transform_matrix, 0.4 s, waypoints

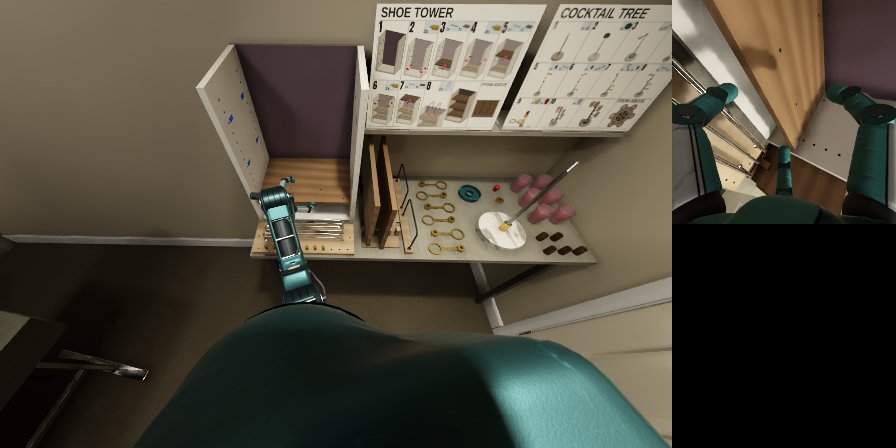R 632 -102 161, 60 -55 -58, -6 -75 65, 111, tips 0 -67 153, 54 31 153, -53 31 152. Base. Head -23 56. Camera 95 -28 771, 52 -22 -83, -39 -92 0
matrix: 0.798 -0.061 0.599 0.632 0.357 -0.753 -0.552 -0.102 0.485 0.655 -0.580 0.161; gripper: 0.111; thumb: 0.000 -0.067 0.153; index: 0.054 0.031 0.153; middle: -0.053 0.031 0.152
base: 0.000 0.000 0.000
head: -0.402 0.976

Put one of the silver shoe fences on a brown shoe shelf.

matrix: 0.837 -0.189 0.514 0.614 0.129 -0.844 -0.521 -0.099 0.532 0.502 -0.682 0.159; gripper: 0.081; thumb: 0.000 -0.055 0.153; index: 0.039 0.022 0.152; middle: -0.037 0.021 0.150
